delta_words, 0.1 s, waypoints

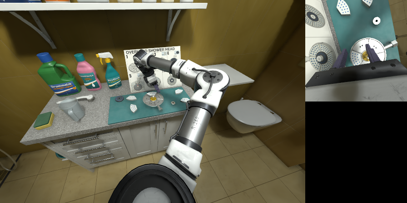R 32 409 553, 41 91 7, 17 0 -98, 56. Camera 500, 0 70 72, 100 0 0

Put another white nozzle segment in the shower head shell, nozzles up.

R right 87 down 1 near 20 cw 3
